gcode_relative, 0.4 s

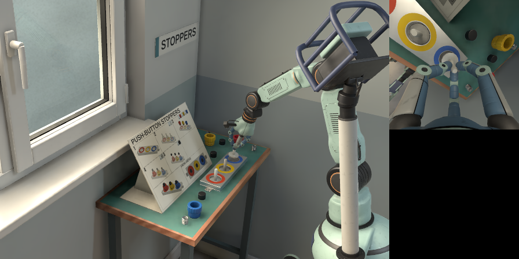R 458 -110 91, 33 -6 -94, 31 -93 17, 9, tips 0 -13 146, 10 6 146, -10 6 146. Base. Camera -207 1464 997, 43 -78 -44, -86 -50 5

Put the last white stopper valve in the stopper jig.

G91 G1 X0.0 Y0.3 Z-2.8 A0.0 B0.0 C0.0 S0.0
